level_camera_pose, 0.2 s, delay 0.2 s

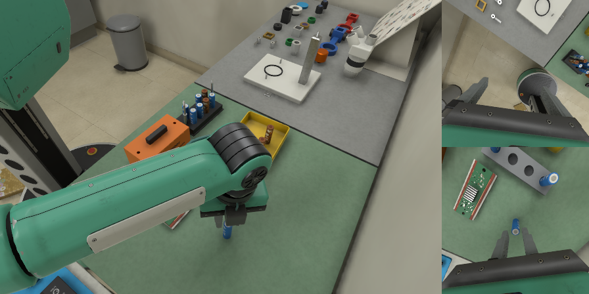R 28 500 221, -1 100 0, 99 1 13, 28. L -30 277 920, 0 100 0, -19 0 -98, 110. Camera 582, 2 78 63, 100 -3 0
R507625305499600500599501513028 L492569480500600500481500402110

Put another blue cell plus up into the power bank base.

R507631305
